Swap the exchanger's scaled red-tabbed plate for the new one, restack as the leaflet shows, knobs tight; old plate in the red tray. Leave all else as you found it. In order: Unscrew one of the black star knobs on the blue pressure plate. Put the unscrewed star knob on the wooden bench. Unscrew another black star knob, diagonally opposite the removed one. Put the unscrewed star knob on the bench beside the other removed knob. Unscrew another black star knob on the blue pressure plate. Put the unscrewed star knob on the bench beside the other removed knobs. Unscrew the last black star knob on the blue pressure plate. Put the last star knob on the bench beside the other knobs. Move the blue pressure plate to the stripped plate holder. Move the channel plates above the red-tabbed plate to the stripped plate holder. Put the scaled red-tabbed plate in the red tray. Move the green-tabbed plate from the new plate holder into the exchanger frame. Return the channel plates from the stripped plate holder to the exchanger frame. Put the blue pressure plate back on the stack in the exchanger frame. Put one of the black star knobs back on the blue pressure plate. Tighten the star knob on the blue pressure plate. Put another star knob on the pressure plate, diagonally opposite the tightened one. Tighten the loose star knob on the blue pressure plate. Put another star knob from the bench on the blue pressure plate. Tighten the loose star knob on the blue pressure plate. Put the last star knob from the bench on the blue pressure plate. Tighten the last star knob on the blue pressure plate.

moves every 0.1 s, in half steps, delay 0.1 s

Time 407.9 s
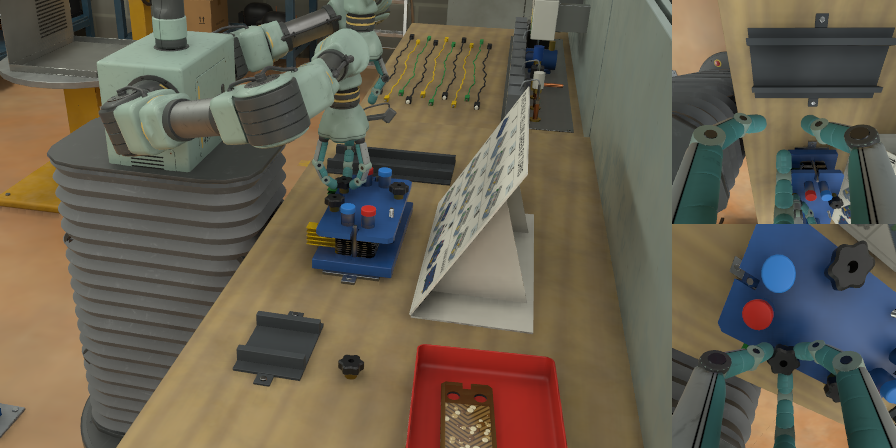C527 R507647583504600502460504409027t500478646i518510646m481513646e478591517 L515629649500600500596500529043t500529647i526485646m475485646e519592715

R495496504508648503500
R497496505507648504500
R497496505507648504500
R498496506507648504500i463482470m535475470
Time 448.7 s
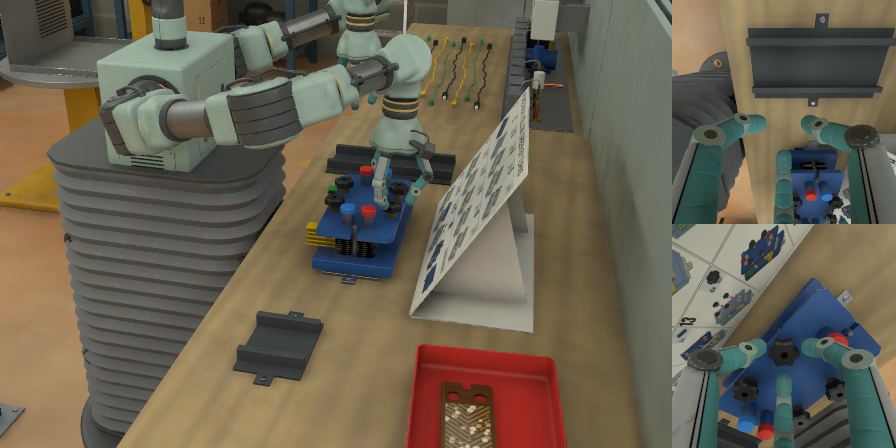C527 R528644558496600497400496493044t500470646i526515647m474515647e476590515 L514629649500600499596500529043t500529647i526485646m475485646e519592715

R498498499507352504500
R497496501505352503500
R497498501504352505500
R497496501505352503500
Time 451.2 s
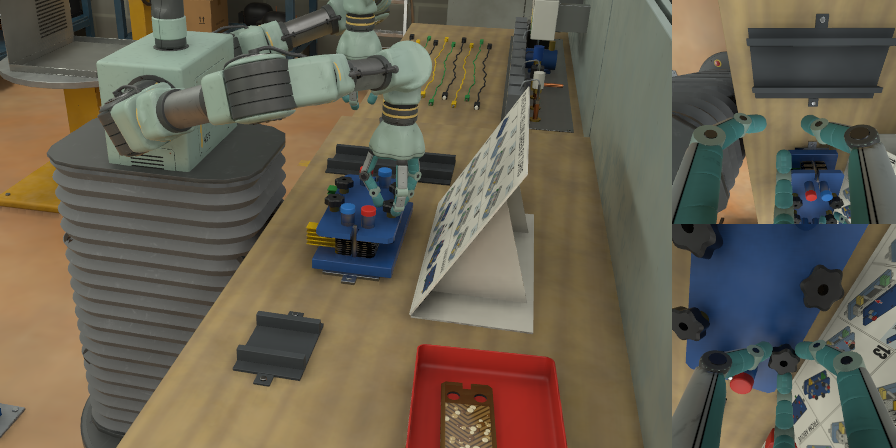C527 R528646558496600496591502459029t500478647i519511647m480513647e474582517 L514629649500600499596500529043t500529647i526485646m475485646e519592715

R497498501496616495500m530481480
R497496501494638494500i471485481
R497496501493646496500
R497496501494648494500t500523488i469484479m531481479e508522498
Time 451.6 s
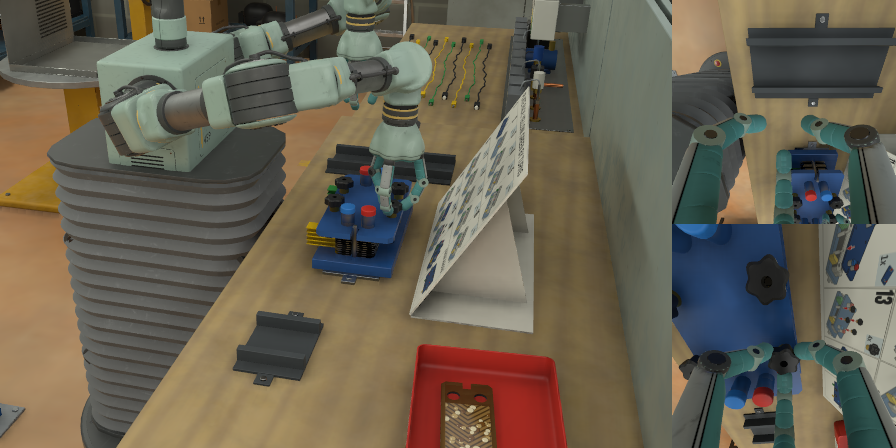C527 R528647558496600496543498410028t500479646i519511646m480512646e475584516 L514629649500600499596500529043t500529647i526485646m475485646e519592715

R497496501494648494500i470484480m530481480
R497496501494648494500t500524487i468483477m532479477
R496496502494650494500t500523488i469483479m531480479
R496496502494650494500i469484478
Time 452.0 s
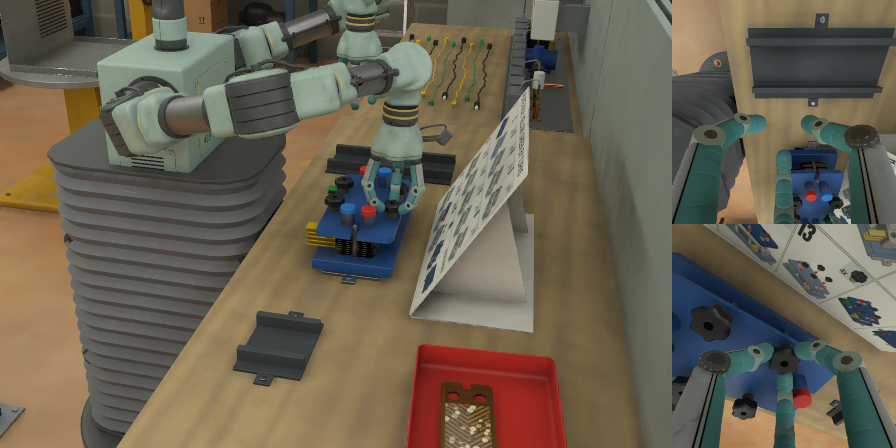C527 R528647558496600497462496407028t500479645i519511646m481513646e475587515 L514629649500600500596500529043t500529647i526485646m475485646e519593715

R496496502493648496500t500525486i466482474m534478475
R496496502493648496500t500528483i462480469m536476470
R496496502493648496500t500529482i461479467m537475469
R496496502493650496500
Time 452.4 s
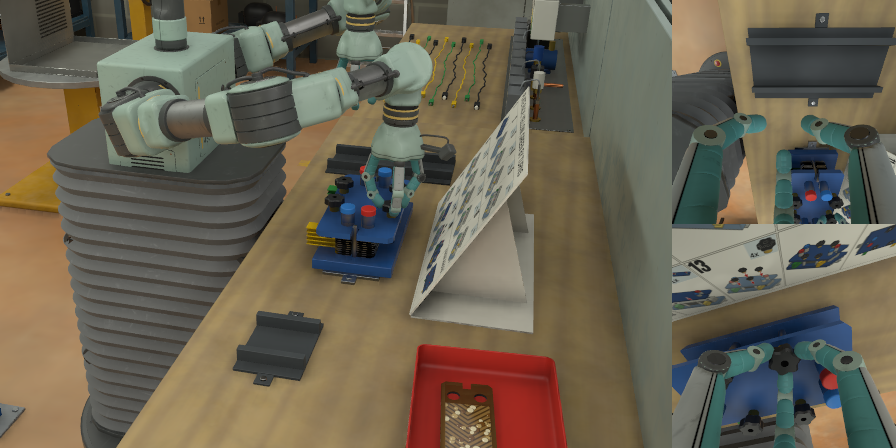C527 R528647558496600497410495456028t500479645i519510647m481513646e476589515 L514629649500600500596500529043t500529647i526485646m475485646e519593715

R496496502494648494500i461480467
R496496502493648496500
R497496505493648496500e512530501
R497496505493650496500
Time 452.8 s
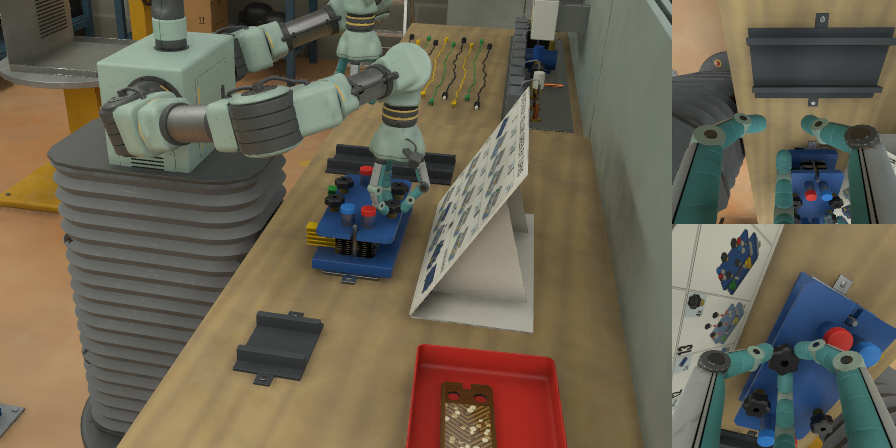C527 R528647558496600497407498537027t500479645i519510647m482513646e476593514 L514629649500600500596500529043t500529647i526485646m475485646e519593715

R498496503493650496500
R498496503493648496500t500530482i460481467m535475471
R498496503493648496500
R498496503493648496500
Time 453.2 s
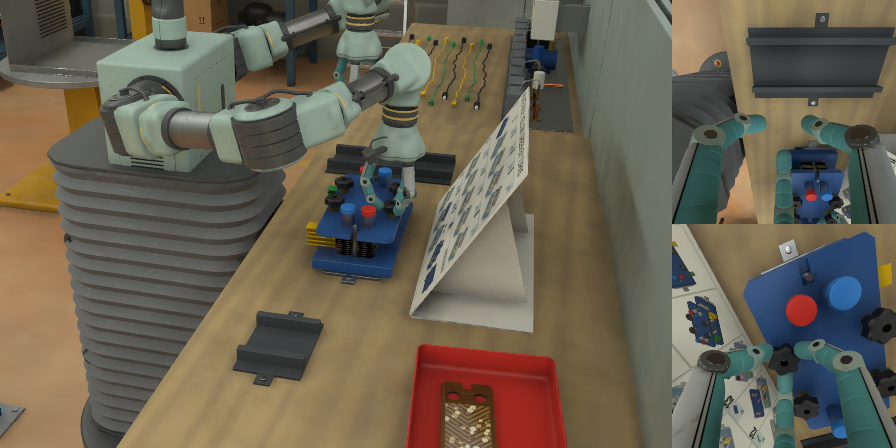C527 R528647558496600497476502597027t500479645i519510646m481512646e478599514 L514629649500600500596500529043t500529647i526485646m475485646e519592715

R498496503493648496500
R498496503493648496500
R498496503493648496500
R499496502493650496500t500528484i462483471m534477474
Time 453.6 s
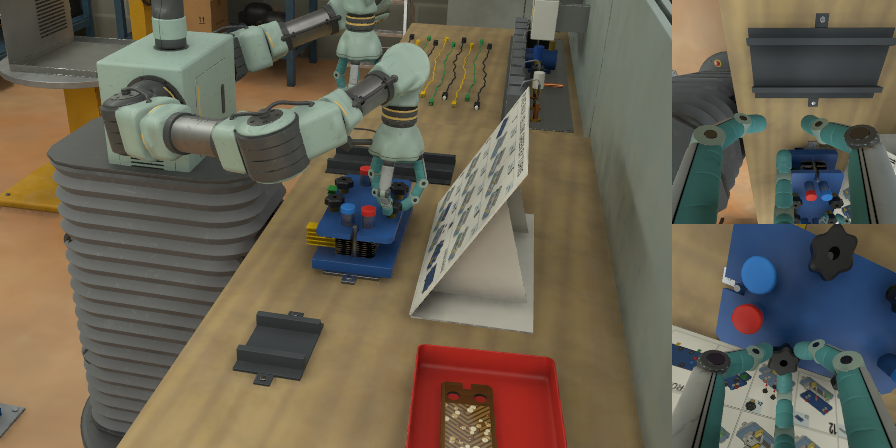C527 R528647558497600497556505583027t500478646i519509646m482512646e479603514 L514629649500600500596500529043t500529647i526485646m475485646e519592715

R498496503493642496500t500529483i461484470m534476473
R498496503495604497500t500531481i458484467m534473471
Ri457487467m531471472
R499496502498522499500i457491468m530467471
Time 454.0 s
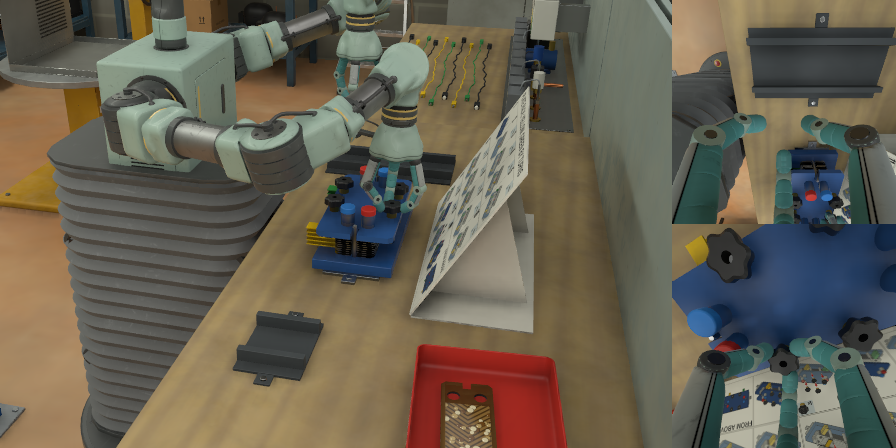C527 R527647558496600496594505533027t500479645i520503645m486518645e480607514 L514629649500600499596500529043t500529647i526485646m475485646e519592715

Ri457493470m528465471
hold
Ri457495470m528463471
Rt500517492i476493486m517478487
Rt500501500i500499500m501500500
Rt500499500i501501500m499501500
Rt500498500i501502500m498501500
Rt500497500i501503500m497501500
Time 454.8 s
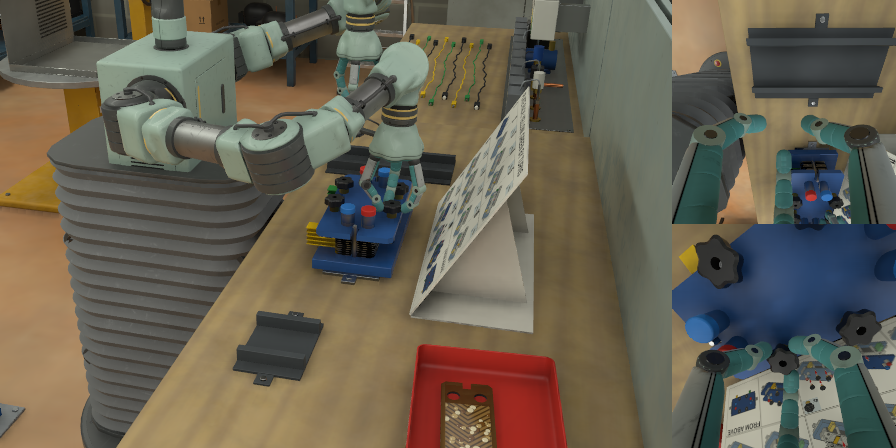C527 R528647558497600496595504531032t500476646i523502646m485519646e480607514 L514629649500600500596500529043t500529647i526485646m475485646e519592715

Rt500492500i507508500m491501500
R497490501t500483500i517514500m482503501
R497478501503500499500t500484500i515516501m482503501
R496458499504498498500t500490500i509512501
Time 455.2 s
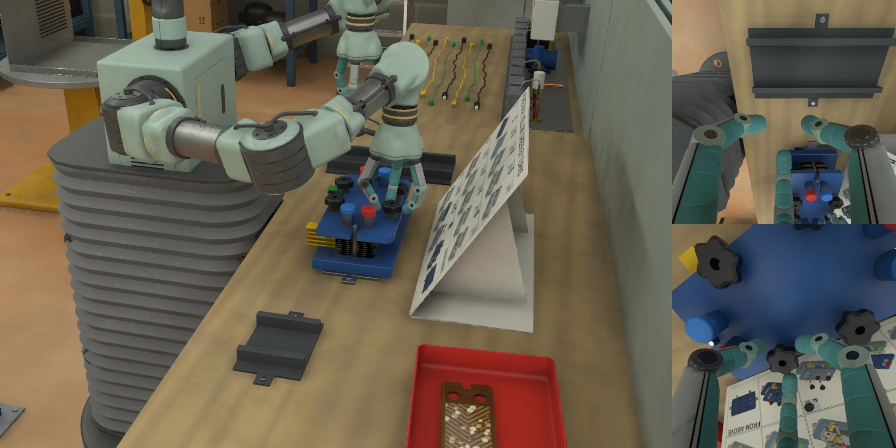C527 R528646558496600496595505531054t500464646i532512646m473521646e480606514 L514629649500600499596500529043t500529647i526485646m475485646e519592715

R495436497504494498500m493501500
R483416489502478497500i500502500m497500500
R470400477502450497500i500501500m498499500
R452402463504418498500e450430471
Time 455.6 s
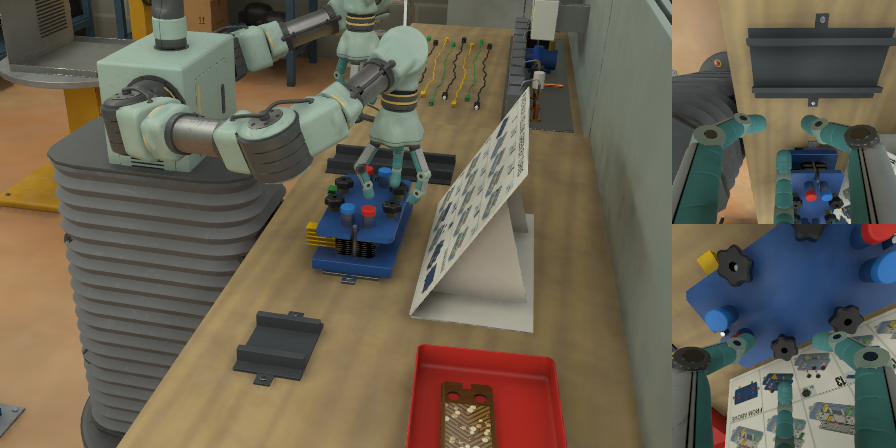C527 R527636558498600498593503537069t500458646i537521647m464522647e477598514 L514629649500600499596500529043t500529647i526485646m475485646e519592715

R438418449504390498500
R428444442503374499500
R424468437503364499500
R424484437500360500500
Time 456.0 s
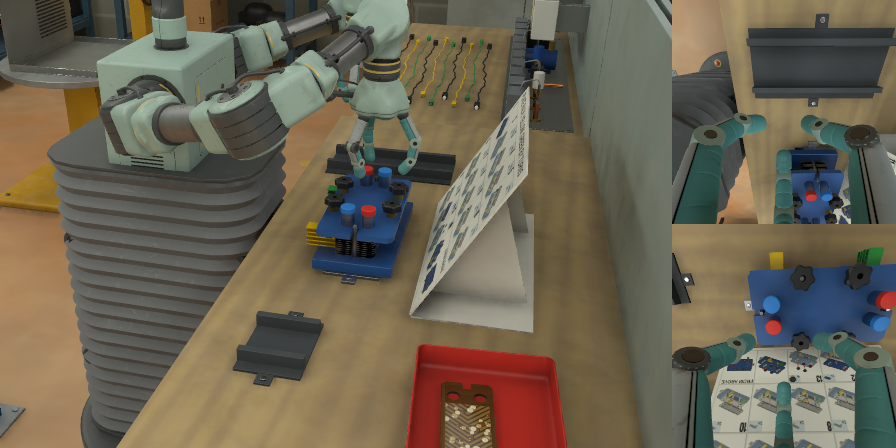C527 R517624550500600499556500583070t500458646i537521647m463521647e465589506 L514629649500600499596500529043t500529647i526485646m475485646e519592715

R424492437500360500500
R423496439499360502500
R423498439499360502500
R423498439499360502500
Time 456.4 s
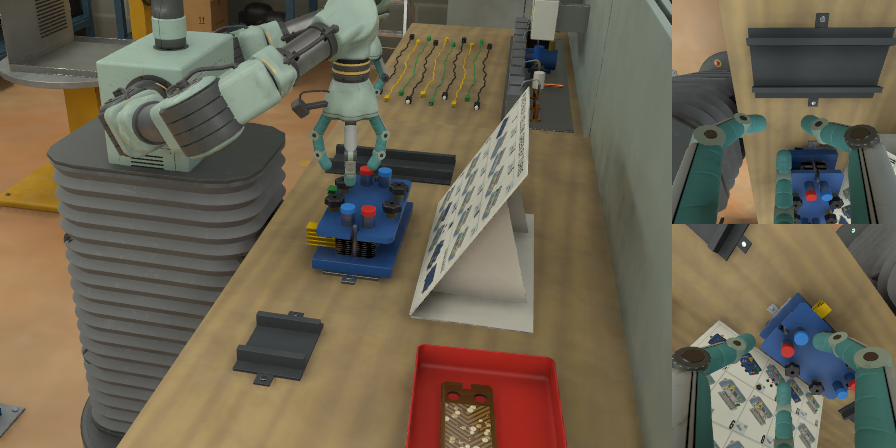C527 R505623539501600500481500598070t500458646i537521647m463521647e450586497 L514629649500600499596500529043t500529647i526485646m475485646e519592715

R425498440500360500500
R425496440500360500500
R425498440499360502500
R428498442499366502500
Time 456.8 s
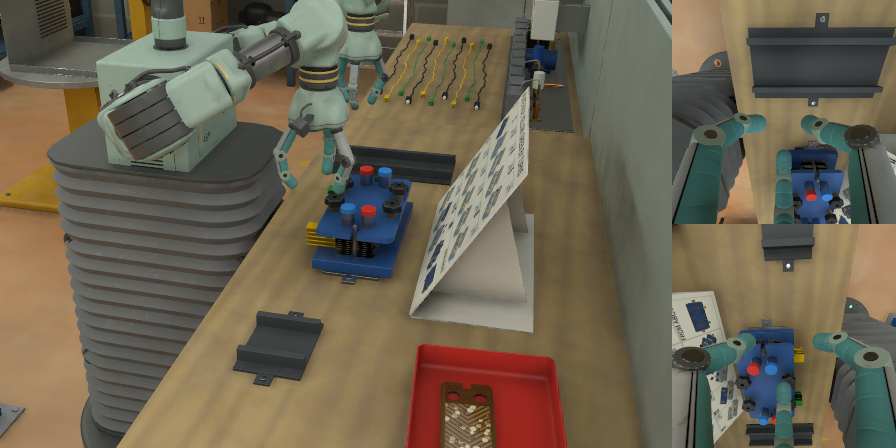C527 R493623529501600500417500556070t500458646i537521647m463521647e435586492 L514629649500600499596500529043t500529647i526485646m475485646e519593715

R434498448499378502500
R449496461500406500500
R470496477498444499500
hold
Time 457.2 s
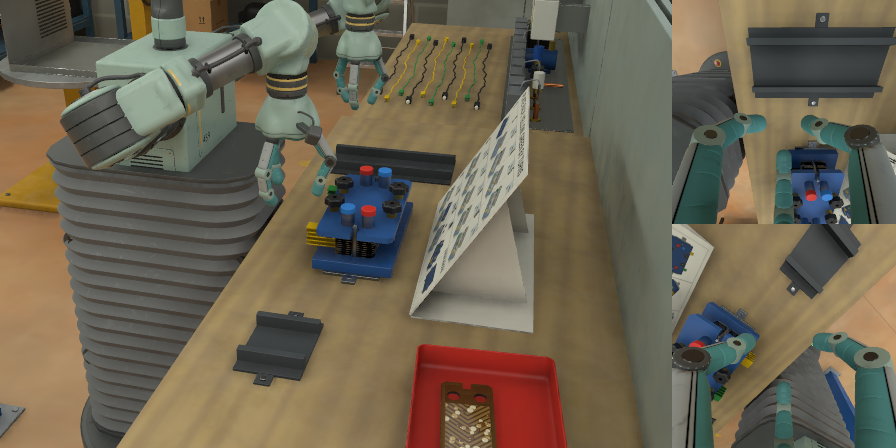C527 R483623521500600500400500494070t500458646i537521647m463521647e424587489 L514629648500600500596500529043t500529647i526485646m475485646e519593715

hold
hold
R498498503500500500500
hold
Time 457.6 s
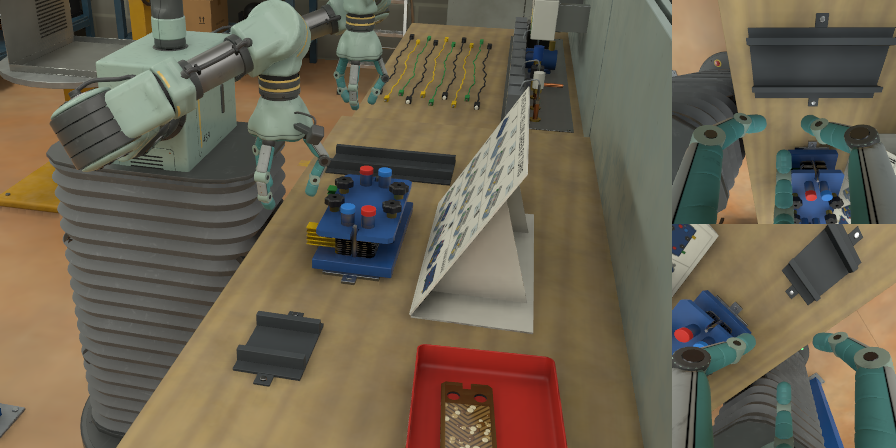C527 R482623520500600500401500488070t500458646i537521647m463521647e423587489 L514629648500600500596500529043t500529647i526485646m475485646e519592715

hold
hold
R499496502
hold
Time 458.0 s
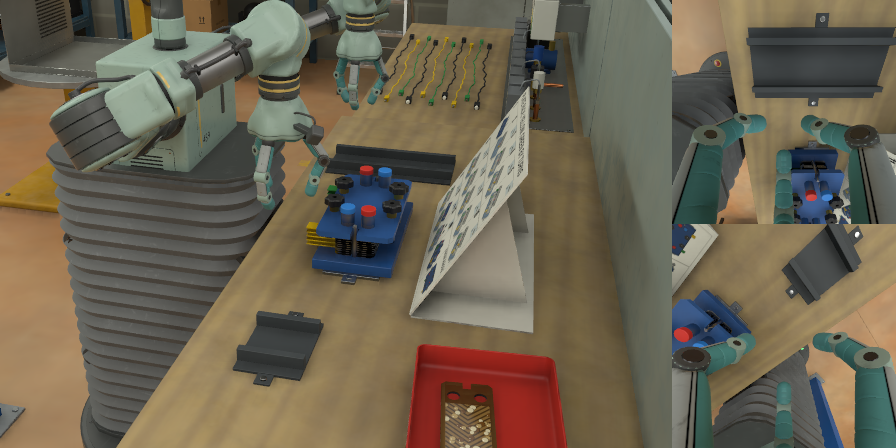C527 R482623520500600500401500488070t500458646i537521647m463521647e423587489 L514629648500600500596500529043t500529647i526485646m475485646e519592715

hold
hold
hold
hold
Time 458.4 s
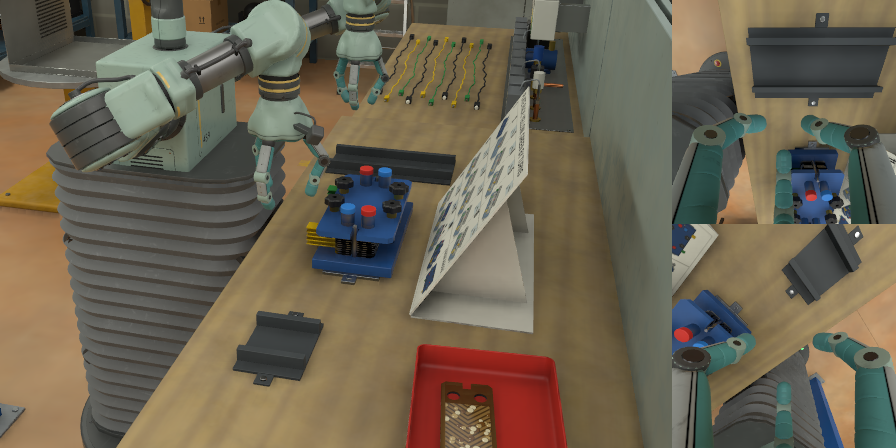C527 R482623520500600500401500488070t500458646i537521647m463521647e423587489 L514629648500600500596500529043t500529647i526485646m475485646e519592715

done
